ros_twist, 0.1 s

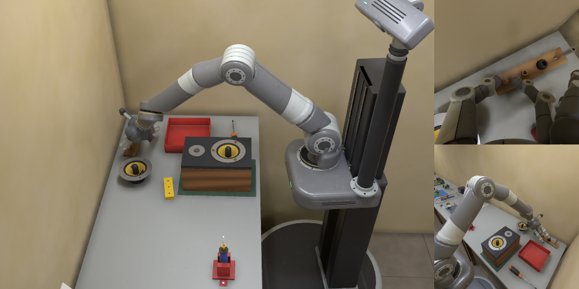R 751 -238 55, 41 -38 -83, -61 -79 6, 21, tips 0 -23 175, 30 125 157, 0 21 178, -30 124 157. Base. Camera 450 1254 1331, -2 -75 -66, -100 5 -2

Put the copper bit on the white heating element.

twist: {linear: {x: -0.003, y: -0.005, z: -0.041}, angular: {x: 0.00, y: 0.00, z: 0.00}}
gripper: {position: 0.021}
thumb: {thumb_x: 0.000, thumb_y: 0.000, thumb_z: 0.000}
index: {index_x: 0.000, index_y: 0.000, index_z: 0.000}
middle: {middle_x: 0.000, middle_y: 0.000, middle_z: 0.000}
ring: {ring_x: 0.000, ring_y: 0.000, ring_z: 0.000}
cmd_vel: {linear: {x: 0.000, y: 0.000}, angular: {z: 0.00}}
